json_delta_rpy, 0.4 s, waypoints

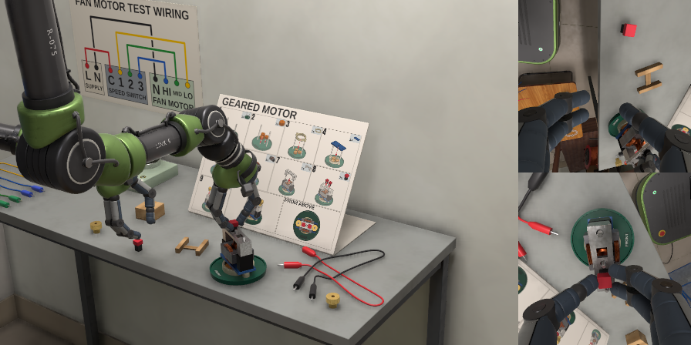R 501 -129 113, 3 14 -99, -95 30 2, 10, tips 0 -15 145, 12 13 146, -12 13 146. L 370 8 103, 27 -21 -94, 96 13 25, 33, tips 0 26 145, 12 -25 147, -12 -25 147. Base. Camera -461 -1282 855, 61 68 -39, 73 -68 -4

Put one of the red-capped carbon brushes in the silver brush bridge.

{"right": {"position": {"x": -0.4, "y": 0.0, "z": -10.8}, "grip": 0.00, "thumb": {"thumb_x": 0.0, "thumb_y": 5.5, "thumb_z": -1.6}, "index": {"index_x": 0.0, "index_y": -4.6, "index_z": -1.3}, "middle": {"middle_x": 0.0, "middle_y": -4.2, "middle_z": -1.7}}, "left": {"position": {"x": 0.0, "y": 0.1, "z": -0.1}, "grip": 0.27, "thumb": {"thumb_x": 0.0, "thumb_y": -0.6, "thumb_z": -0.1}, "index": {"index_x": 0.0, "index_y": 0.4, "index_z": 0.2}, "middle": {"middle_x": 0.0, "middle_y": 0.4, "middle_z": 0.2}}}
